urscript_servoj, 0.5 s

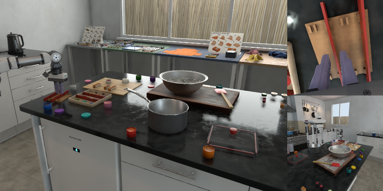R joints -66 95 87 92 85 92 138, 757 179 44, 0 -1 -100, -25 97 -1, 18. Torso joints 654. Base. Camera -189 -990 557, 80 48 -36, 51 -86 0
servoj([-1.1464, 1.6553, 1.5181, 1.6137, 1.4812, 1.6132, 2.4153])
rq_move(213)
set_torso([0.654])
set_base([0.000, 0.000, 0.0000])

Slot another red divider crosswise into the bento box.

servoj([-1.1422, 1.6208, 1.5449, 1.6140, 1.5188, 1.5861, 2.4137])
rq_move(255)
